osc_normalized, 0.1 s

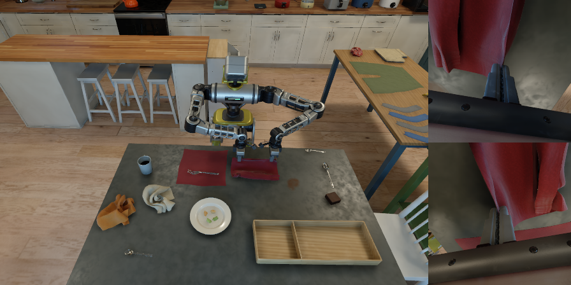R 349 48 56, -1 -1 -100, 100 1 -1, 2. L 342 248 61, 0 0 -100, -100 -1 0, 2. Base. Camera 1450 -19 1210, -73 -6 -68, -7 100 -1

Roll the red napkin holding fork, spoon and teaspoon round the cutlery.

[0.036, 0.003, 0.031, -0.004, 0.005, 0.002, 0.93, 0.035, 0.001, 0.033, 0.000, 0.000, 0.000, 0.94, 0.000, 0.000, 0.000]
